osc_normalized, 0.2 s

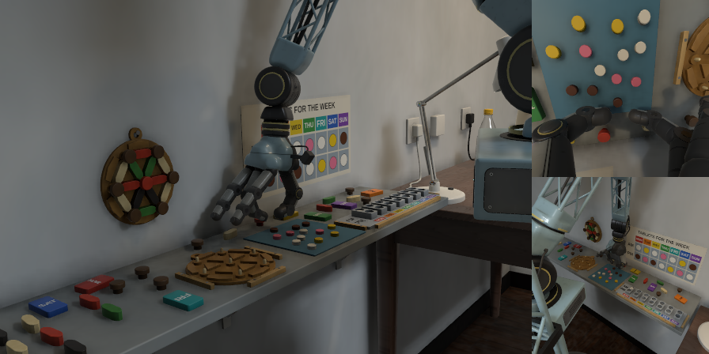R 580 -91 33, 5 13 -99, 41 90 14, 25, tips 0 -25 157, 30 124 157, 0 23 161, -30 124 157. Camera 169 947 340, 37 -91 -19, -93 -37 -4

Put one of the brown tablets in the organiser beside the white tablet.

[-0.010, 0.003, -0.038, 0.000, 0.000, 0.000, 0.67, 0.000, 0.000, 0.000, 0.000, 0.000, 0.000, 0.000, 0.000, 0.000, 0.000, 0.000, 0.000]
